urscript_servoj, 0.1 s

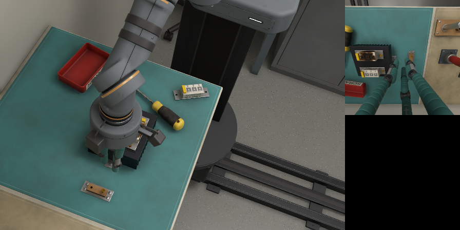R joints 16 -10 46 81 -17 62 24, 646 -90 960, 0 0 -100, 73 69 0, 21. Torso joints 813. Base. Camera 1113 77 1915, -55 -7 -83, -33 93 14
servoj([0.2848, -0.1815, 0.7950, 1.4162, -0.2969, 1.0898, 0.4190])
rq_move(212)
set_torso([0.813])
set_base([0.000, 0.000, 0.0000])

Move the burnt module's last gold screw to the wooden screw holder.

servoj([0.3681, -0.2934, 0.7446, 1.5083, -0.2767, 1.0473, 0.0900])
set_torso([0.812])
